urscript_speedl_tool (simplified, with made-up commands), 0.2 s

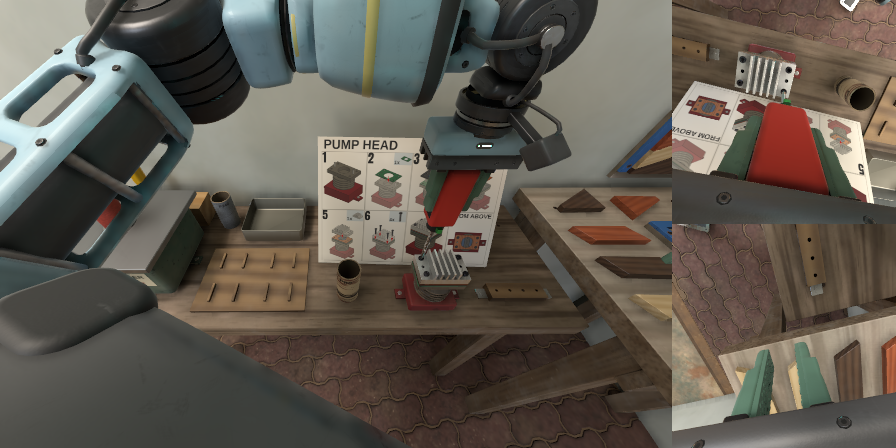R 499 289 188, -1 100 1, 1 -1 100, 22. L 170 245 275, 1 100 1, -100 1 1, 42. Base. Head 24 47. Camera 1297, 0 73 68, 100 0 0

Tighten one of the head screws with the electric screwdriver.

right: speedl(in_tool([0.000, 0.000, 0.000, 0.00, 0.00, 0.00]), a=5)
right: rq_move(205)
left: speedl(in_tool([0.000, 0.000, 0.000, 0.00, 0.00, 0.00]), a=5)
left: rq_move(181)
set_base([0.000, 0.000, 0.00])
set_head([0.00, 0.00])
